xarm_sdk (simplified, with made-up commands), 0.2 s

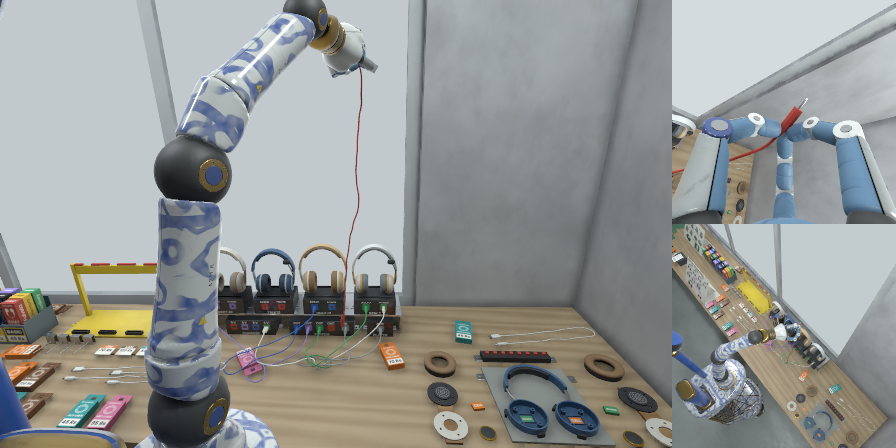R 559 -258 861, 91 -36 -21, -22 -84 49, 4, tips 0 -12 132, 6 8 131, -6 5 131. Base. Camera -325 -261 784, 94 8 -33, 7 -100 -4
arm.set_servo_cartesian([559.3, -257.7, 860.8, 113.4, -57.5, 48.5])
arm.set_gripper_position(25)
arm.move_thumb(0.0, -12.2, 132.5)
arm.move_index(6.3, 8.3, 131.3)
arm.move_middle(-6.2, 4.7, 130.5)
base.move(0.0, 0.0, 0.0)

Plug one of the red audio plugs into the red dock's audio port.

arm.set_servo_cartesian([559.3, -258.3, 860.7, 113.4, -57.5, 48.5])
arm.set_gripper_position(0)
arm.move_thumb(0.0, -6.2, 128.6)
arm.move_index(3.8, 2.3, 127.8)
arm.move_middle(-3.2, 1.8, 128.0)
base.move(-3.9, 13.6, 0.0)
